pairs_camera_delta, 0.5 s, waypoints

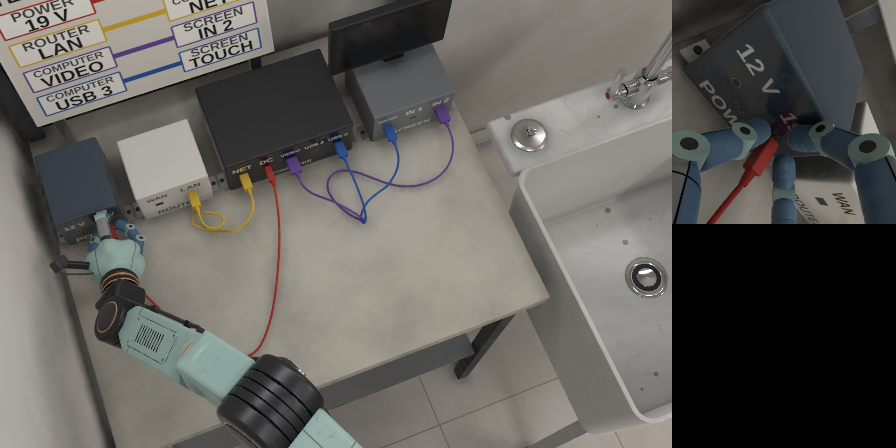R -390 2 1482, -31 -60 74, 73 -65 -21, 18, tips 0 -20 147, 10 6 143, -17 10 147. Base. Camera 1454, 1 -36 -93

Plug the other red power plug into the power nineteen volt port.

position x=+14 y=+35 z=-7 rotation rx=-3.1 ry=+0.8 rz=-1.2 grip=-12 thumb thumb_x=+0 thumb_y=+5 thumb_z=-1 index index_x=+1 index_y=+1 index_z=+1 middle middle_x=+5 middle_y=-4 middle_z=-2 | base forward=+0 left=+0 turn_left=+0.0
